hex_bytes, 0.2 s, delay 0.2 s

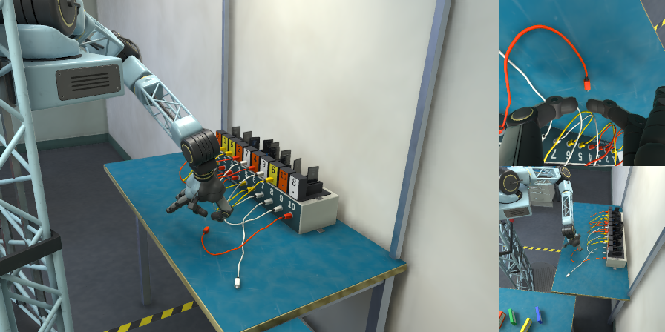R -103 627 1148, 6 94 34, -93 -7 37, 13, tips 0 -19 158, 30 125 157, 0 17 160, -30 125 157. Camera 1493, 1 37 93, 100 -4 0

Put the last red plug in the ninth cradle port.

8128058378077F87EAEA2800800800800800800800800800800800800
